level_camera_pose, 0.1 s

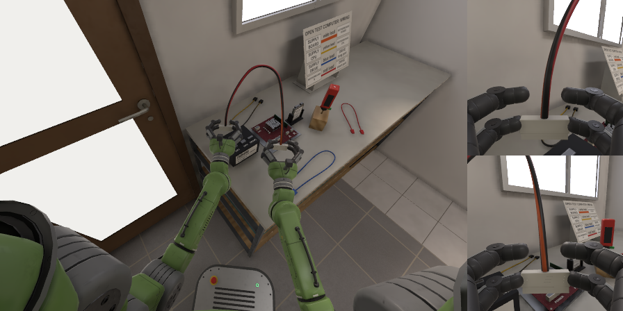R 172 530 437, 9 -12 99, 100 0 -9, 31, tips 18 -23 130, 18 23 130, -18 31 132, -18 -31 132. L -31 529 534, 9 -12 99, 100 0 -9, 31, tips 18 23 131, 18 -24 130, -18 -32 132, -18 31 132. Base. Camera 1587, 0 81 58, 100 0 0
R543633359509488599600500491031t500500500i500500500m500500500r500500500 L492632384509488599600500491031t500500500i500500500m500500500r500500500 B500500500

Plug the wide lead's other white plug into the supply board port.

Rm500466481r500535480 L492632384508488599600500491031m500535481r500465481
